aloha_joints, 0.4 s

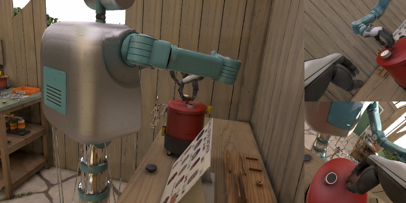R joints 79 41 -78 86 114 -79 -71, 444 -149 1099, 0 0 -100, -38 93 0, 28, tips 16 25 125, 21 68 125, 4 68 125. L joints 58 10 -30 59 86 -67 -58, 593 10 1133, 13 -48 -87, -22 84 -50, 21, tips 15 -29 125, 21 -64 125, 4 -65 125. Torso joints 439. Base. Camera -530 -832 1401, 70 66 -27, 70 -71 6
[1.019, 0.171, -0.521, 1.037, 1.500, -1.166, -1.010, 0.22, 0.015, -0.029, 0.125, 0.021, -0.064, 0.125, 0.004, -0.065, 0.125, 1.380, 0.707, -1.362, 1.504, 1.996, -1.374, -1.232, 0.30, 0.016, 0.025, 0.125, 0.021, 0.068, 0.125, 0.004, 0.068, 0.125, 0.439, 0.000, 0.000, 0.000]

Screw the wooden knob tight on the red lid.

[1.020, 0.171, -0.520, 1.036, 1.501, -1.167, -1.011, 0.22, 0.015, -0.028, 0.125, 0.021, -0.064, 0.125, 0.004, -0.065, 0.125, 1.398, 0.643, -1.373, 1.417, 2.023, -1.486, -1.406, 0.12, 0.016, 0.037, 0.122, 0.020, 0.062, 0.123, 0.004, 0.066, 0.124, 0.439, 0.000, 0.000, 0.000]
